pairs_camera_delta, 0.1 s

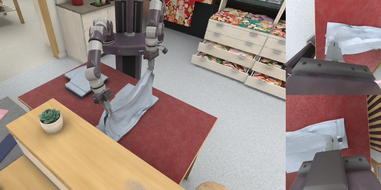R -187 87 1050, 29 86 41, -61 50 -62, 4. L 52 -171 1198, 2 79 61, -61 49 -62, 3. Base. Camera 907, 5 -76 -65

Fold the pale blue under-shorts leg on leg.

R: position x=-2 y=+2 z=+3 rotation rx=-0.6 ry=+0.3 rz=-0.4 grip=+2 | L: position x=-7 y=-1 z=+6 rotation rx=-0.2 ry=+0.2 rz=-1.0 grip=+2 | base forward=+0 left=+0 turn_left=+0.0
